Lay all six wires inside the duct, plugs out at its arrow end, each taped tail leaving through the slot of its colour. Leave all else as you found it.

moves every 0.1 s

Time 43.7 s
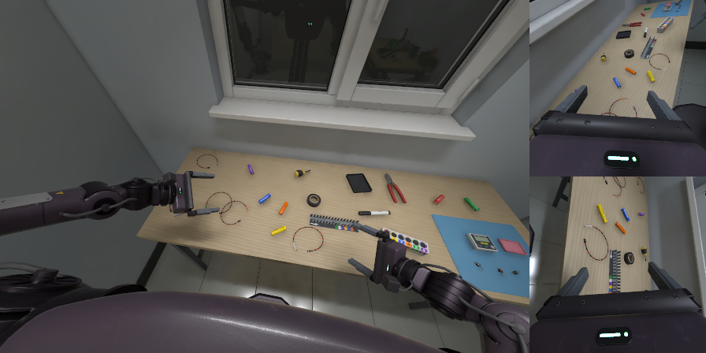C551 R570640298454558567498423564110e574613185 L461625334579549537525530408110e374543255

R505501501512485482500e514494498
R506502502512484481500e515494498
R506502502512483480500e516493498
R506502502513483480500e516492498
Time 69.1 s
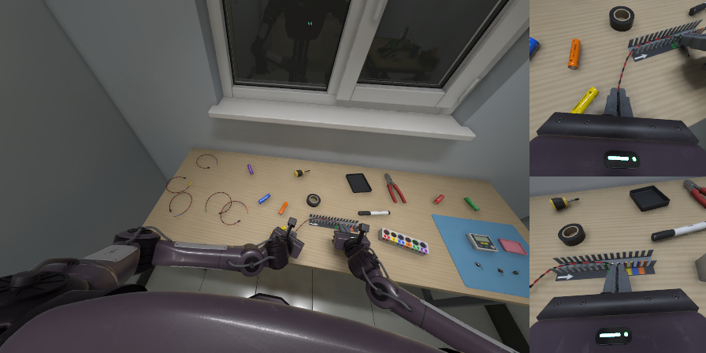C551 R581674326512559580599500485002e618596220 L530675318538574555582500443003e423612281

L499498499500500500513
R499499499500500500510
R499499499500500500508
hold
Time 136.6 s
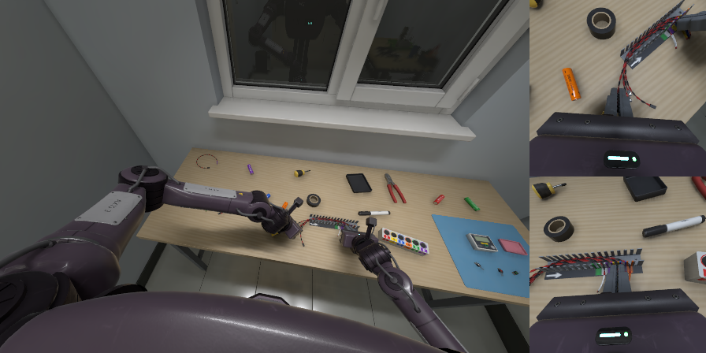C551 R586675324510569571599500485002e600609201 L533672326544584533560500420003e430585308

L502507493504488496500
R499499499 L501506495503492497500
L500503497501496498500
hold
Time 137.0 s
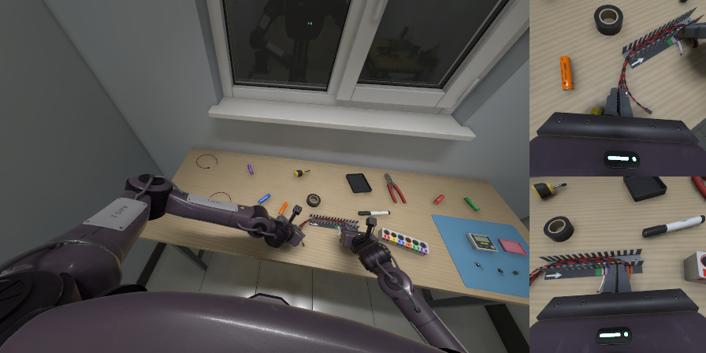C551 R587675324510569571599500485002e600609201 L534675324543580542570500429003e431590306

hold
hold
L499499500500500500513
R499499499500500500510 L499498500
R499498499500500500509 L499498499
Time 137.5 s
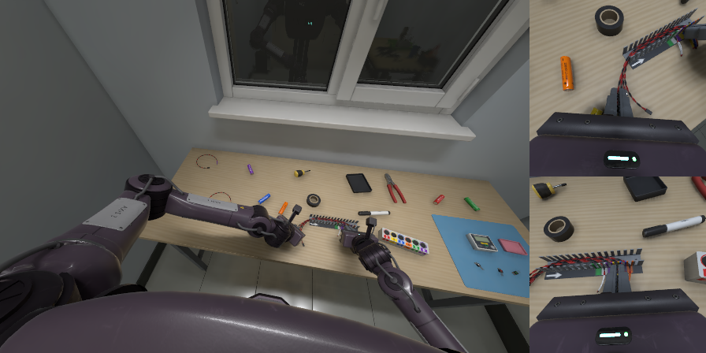C551 R586675324510569571599501485002e600609201 L534675324543580542570500429003e431589306

hold
hold
hold
hold
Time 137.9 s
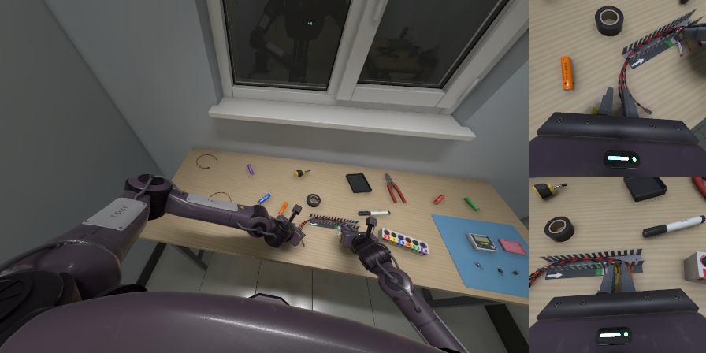C551 R586674324510569571599501485011e600609201 L534675324543580542570500429016e431589306

hold
hold
L493497493
L487495487
L484495485
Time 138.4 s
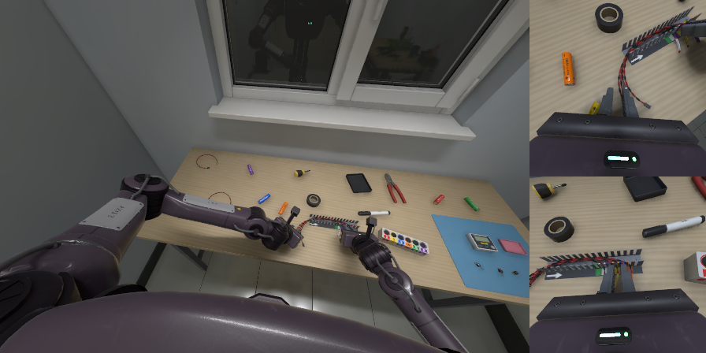C551 R586675324510569571599501485011e600609201 L532674322543580542570500429016e428589305

R499498499 L485495486
R498493497 L487492491
R496487495500499500500 L489488497501499500500
R489481495500495500500 L485483504501498499500
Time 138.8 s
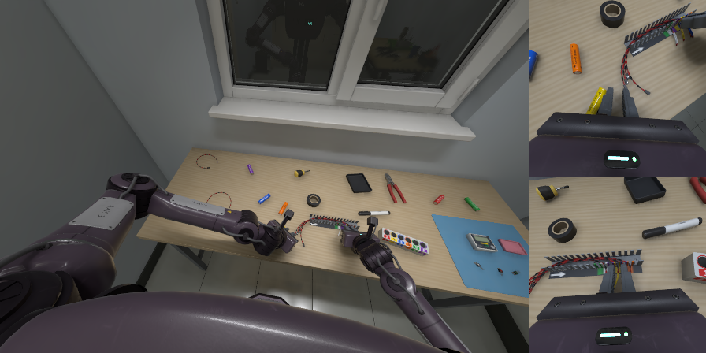C551 R586672323510570571599501486011e601608200 L526670317542580543570501429016e423587305

R481477496500492500500 L478479510501496499500
R473478499499488500500 L470480519501493499500
R465481503499484500505e505500508 L464485526501492499500e472482494
R460487505499482500500 L462490530502492499500
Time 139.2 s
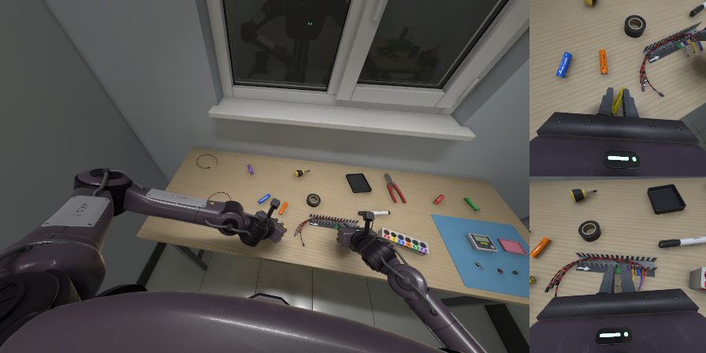C551 R577663323499570571600500500011e605605201 L516663324540579547576500435016e411580303

R458493506499482500500 L462495532502491499500
R458497507499481500500 L461498533502491499500
R457500507499481500500e495512524 L460499533502491499500
R456500507500481500500e492513525 L460499532502491499500
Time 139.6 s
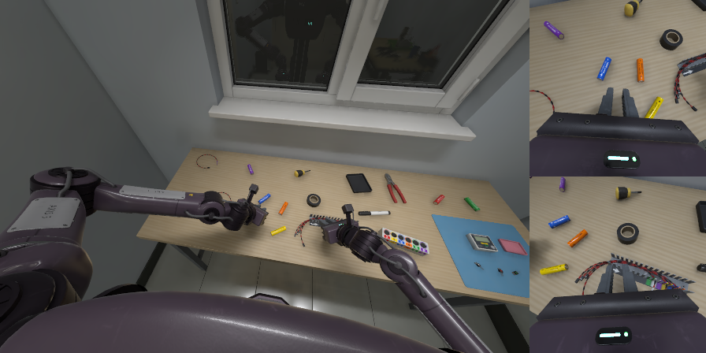C551 R556661326478571566595500532016e605609209 L496661340534577555585501447016e400574297

R455500506500481500500e491513528 L461499532502491499500
R457500506499482500500e490512531 L461499533502491499500
R458500506499482500500e488511533 L461499533502491499500
R457499507499481499500e487510535 L461499533503491499500
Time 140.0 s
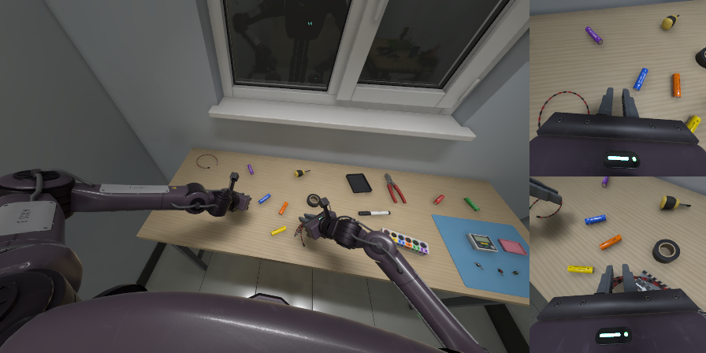C551 R537661330460572557582500557016e601614222 L479661355527574561591501459016e394571292

R457500506499481499500e485509537 L461499532503491499500
R458500506499481500500e483507538 L461499532502491499500
R458500506499481500500e481505539 L461499532502491499500
R459499506500482499500e480503539 L462499532502491500500
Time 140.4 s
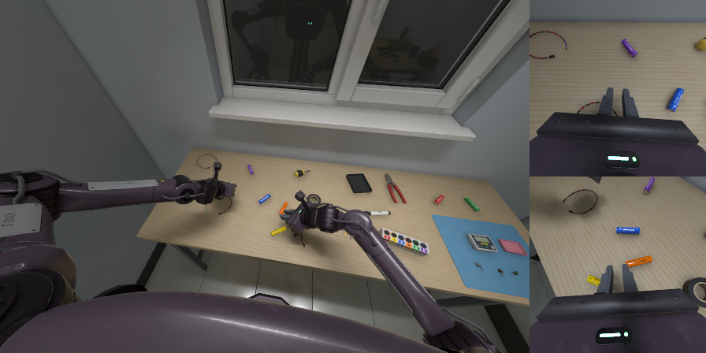C551 R518662333446573542562500579016e593617238 L462661370519572567596500472016e391569290

R461499505500483499500e479501538 L461498532502491500500
R467500504499485500500 L461498532503492500500
R475499503499489500500 L461498532503491500500
R486499501500493500500 L462499531502491500500
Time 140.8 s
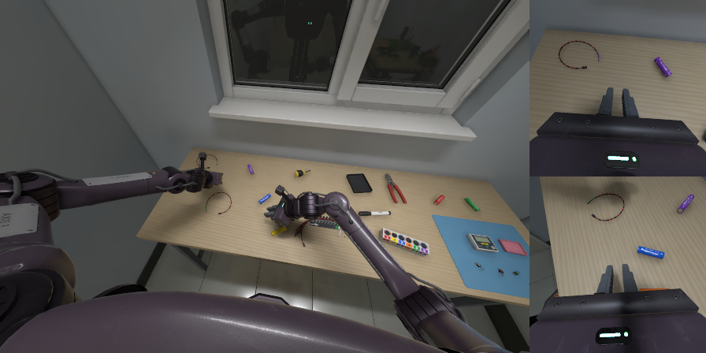C551 R503662335439574528543500590016e586617251 L444661385510569571599501486016e391569289

R495499500 L463498531502491500500
R499499499 L463498531503491500500
R500499499500500500500 L463499531503491500500
L462502531502491500500e515506513
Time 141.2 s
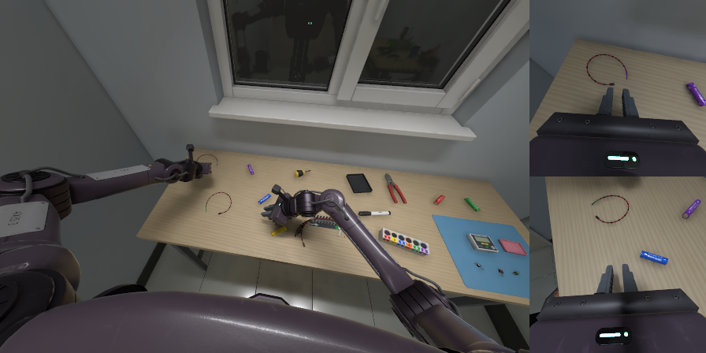C551 R501662335438574527540500592016e584616253 L427661399500567574600500499016e394571292

L464506529502492500500e519508516
L468510526502492500500
L473513521502492500500
L481511515502494500500
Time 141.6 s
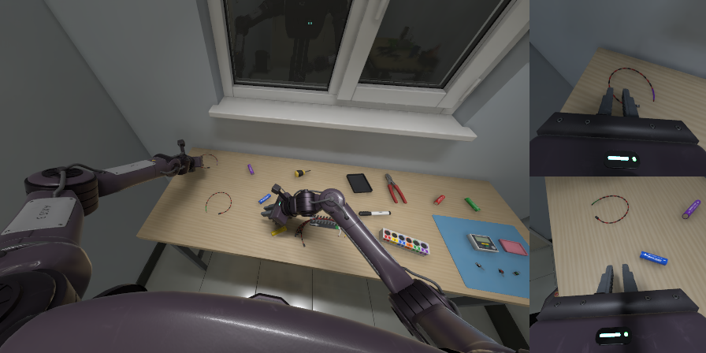C551 R501662335439574527540500592016e585616253 L412665411491565576599500512016e403575298

L488508508501497501500
L495503503
hold
hold
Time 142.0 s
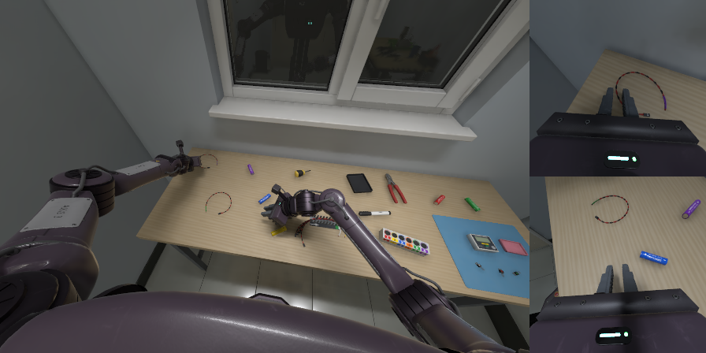C551 R501662335439574527540500592016e585616253 L408668414489564576599500514016e407578299

hold
L501498498500499500500
hold
R502500499
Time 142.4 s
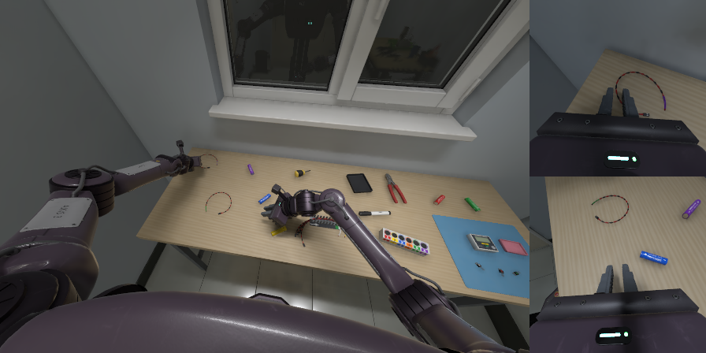C551 R501662335439574527540500592016e585616253 L408668414488564576599500515016e407578299

hold
R502499498
hold
hold
hold
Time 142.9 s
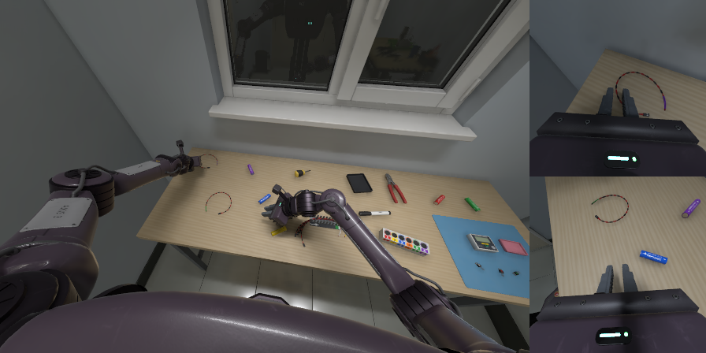C551 R501662335439574527540500592016e585616253 L408668414488564576599500515016e407578299

L500503502
L499509506501501500500
L500514509
L500515509500501500495
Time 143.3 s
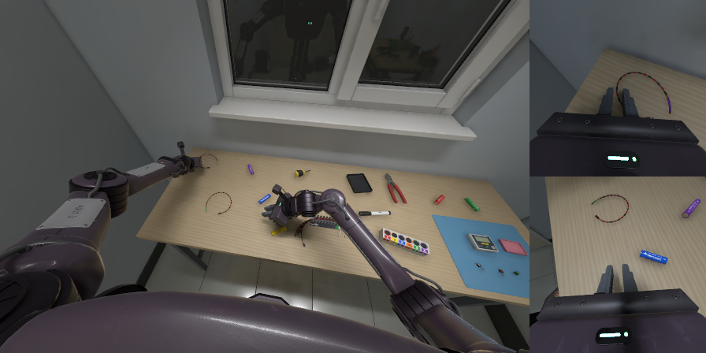C551 R501662335439574527540500592016e585616253 L408672417489564576599500514016e414583302

L501511504
L501505499
L501500497
L500499496501500500497
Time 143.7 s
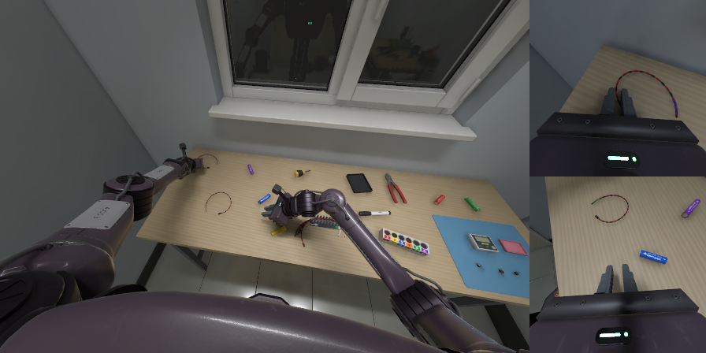C551 R501662335439574527540500592016e585616253 L407676419490564576599500514011e423588303

hold
L501499497500500500497
hold
hold
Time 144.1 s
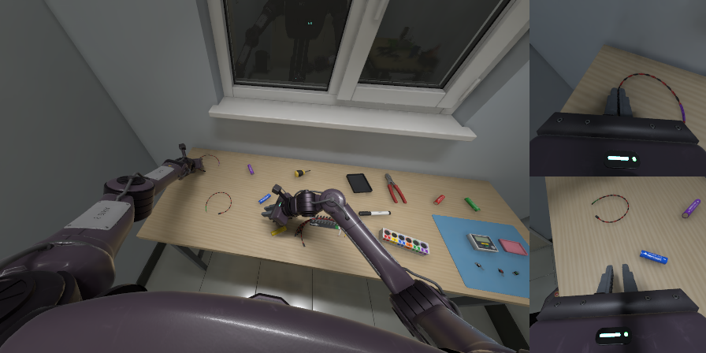C551 R501662335439574527540500592016e585616253 L407676419490564577599500513002e423588303

hold
hold
L503495497499500500505
L504490498499501500500
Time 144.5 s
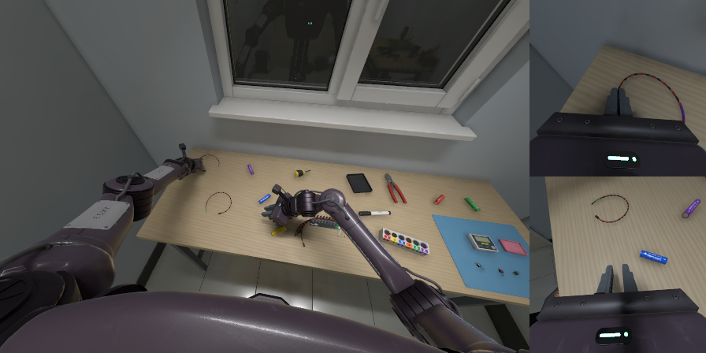C551 R501662335439574527540500592016e585616253 L408676419490564576599500514002e422587303

L504481498
L506473498501502500500
L508465498500505500500
L511460497500506500500
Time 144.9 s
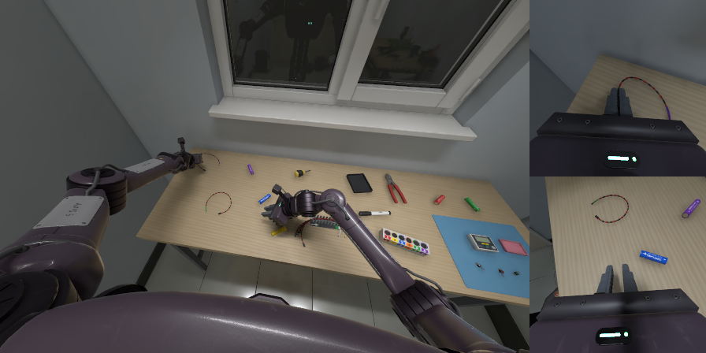C551 R501662335439574527540500592016e585616253 L410665419493564577600500509002e410578301

L514457494500507500500
L517456491500509500500
L518458486500510500500
L520463480500511500500
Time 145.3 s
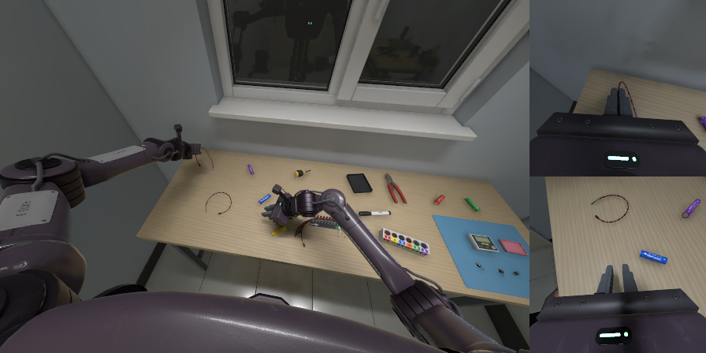C551 R501662335438574527540500592016e585616253 L417647415502564577600500497002e397566296

L523470473500511500500
L525478468500510500500
L526486463500510500500
L528491460500510500500
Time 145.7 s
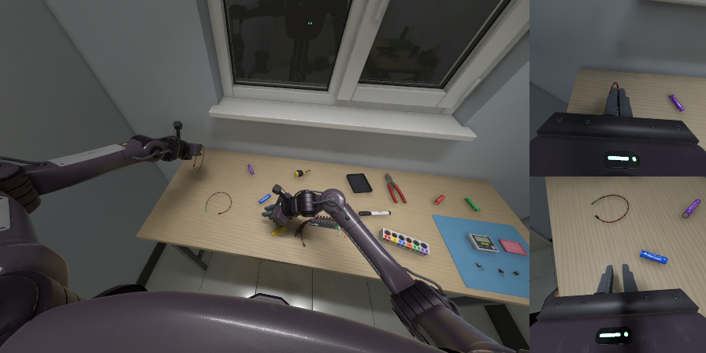C551 R501662335439574527540500592016e585616253 L427637402514564576598501481002e387560286

L528495458500510500500
L528498457500511499500
L529500457500511500500e490494484
L529500457500510500500
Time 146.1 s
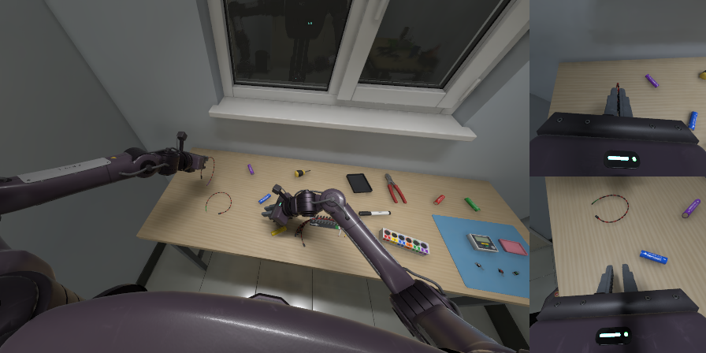C551 R501662335439574527540500592016e585616253 L440636383526564572594501466002e381558277

L529499457500510500500
L529500456499510500500
L529500456500510500500
L528500456500511500500
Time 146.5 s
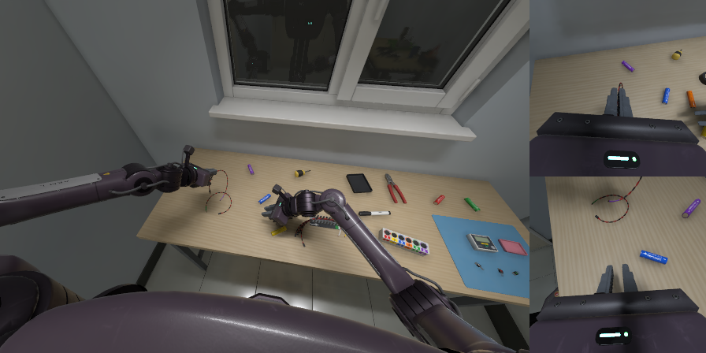C551 R501662335439574527540500592016e585616253 L452636364536564568588501452002e378557270

L528500457500511500500
L529500457500510500500
L529499457500510500500
L528499457500510500500
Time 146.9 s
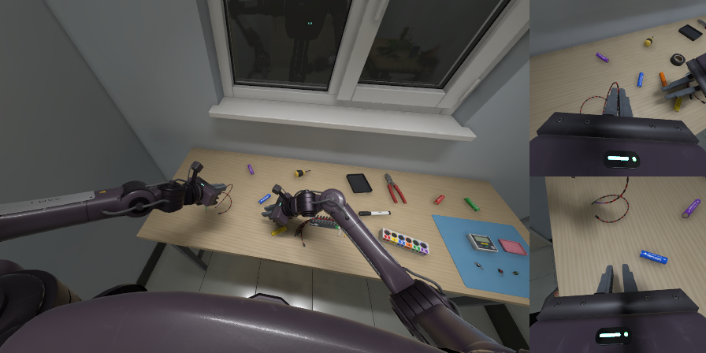C551 R501662335439574527540500592016e585616253 L465636345546564561579501439002e376557265

L529500456500510500500
L529500456500510499500
L528499457500510500500
L528499458500510500500
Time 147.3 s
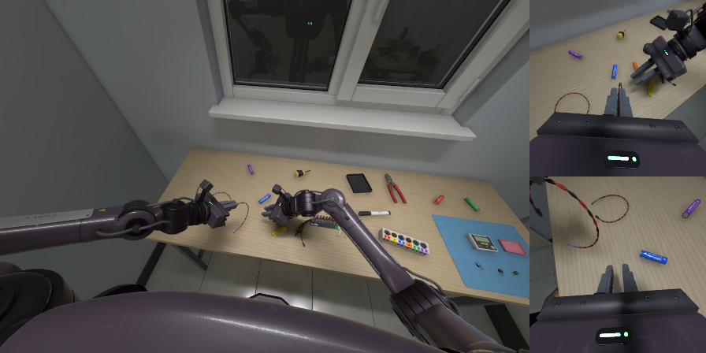C551 R501662335439574527540500592016e585616253 L477636327555564553569501428002e375557263

L526502460500510500500
L522506465500511500500
L517511476500511500500
L511515487500510500500e506505515
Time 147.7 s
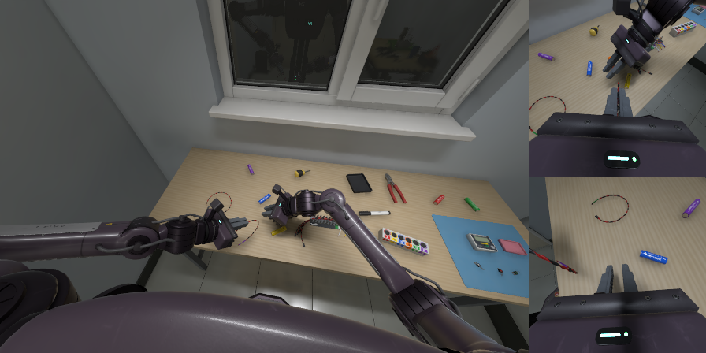C551 R501662335439574527540500592016e585616254 L486638313562564545558501419002e376560266

L503520501499509500500
L496524514500509500500
R499501499500498500500 L491527523500508500500
R498503499500496500500 L487528529500506500500
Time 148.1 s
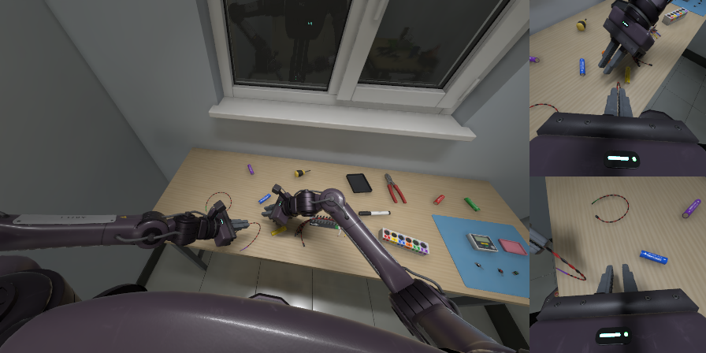C551 R501662335438574526539500592016e584616254 L486650318569564535545500411002e379562272

R496505499500493500500 L486530531500504500500
R495507499500490500500 L487532530500503500500
R493507499500489501500 L489533526
R494507499500489500500 L490532522
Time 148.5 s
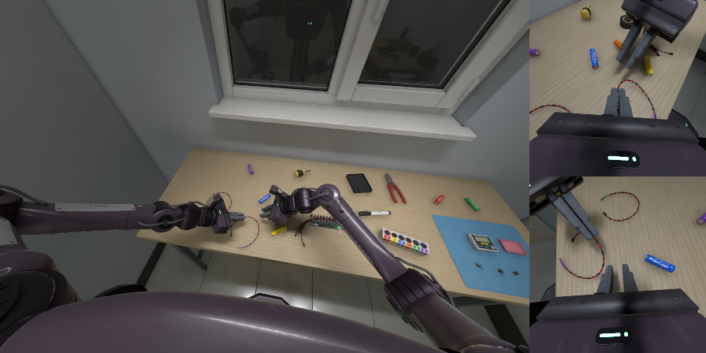C551 R498665335435574517526501596016e582614259 L480664331571564531540500408002e384567280

R495507499501490500500 L493527516
R496505499501492500500 L495521511
R498503499500495500500 L497515505
R499501498500497500500 L499509502
